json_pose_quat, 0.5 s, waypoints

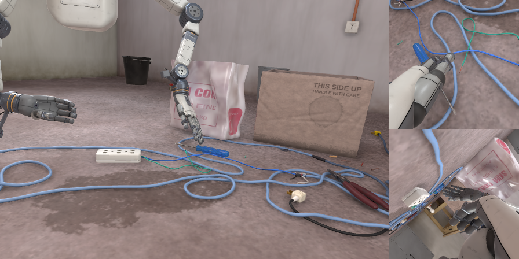R 391 -25 122, 74 67 3, -64 72 -28, 50, tips 15 14 124, 21 79 125, 4 79 125, -12 80 122, -27 82 109. L 312 328 54, 3 -42 -91, -72 -64 27, 29, tips 55 -104 75, 27 -144 97, 4 -153 102, -18 -145 98, -40 -123 85. Camera 1246 157 329, -93 25 -26, 24 97 7
{"right": {"position": [0.391, -0.025, 0.122], "rotation": [0.699, -0.340, 0.608, 0.162], "gripper": 0.050, "thumb": [0.015, 0.014, 0.124], "index": [0.021, 0.079, 0.125], "middle": [0.004, 0.079, 0.125], "ring": [-0.012, 0.080, 0.122], "little": [-0.027, 0.082, 0.109]}, "left": {"position": [0.312, 0.328, 0.054], "rotation": [0.192, 0.901, -0.378, 0.094], "gripper": 0.029, "thumb": [0.055, -0.104, 0.075], "index": [0.027, -0.144, 0.097], "middle": [0.004, -0.153, 0.102], "ring": [-0.018, -0.145, 0.098], "little": [-0.040, -0.123, 0.085]}}

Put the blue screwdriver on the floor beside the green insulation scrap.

{"right": {"position": [0.391, -0.026, 0.122], "rotation": [0.698, -0.337, 0.611, 0.163], "thumb": [0.015, 0.014, 0.125], "middle": [0.004, 0.080, 0.125]}, "left": {"position": [0.312, 0.328, 0.035], "rotation": [0.192, 0.900, -0.379, 0.094], "gripper": 0.030, "thumb": [0.055, -0.105, 0.074], "index": [0.027, -0.144, 0.096], "little": [-0.040, -0.122, 0.086]}}
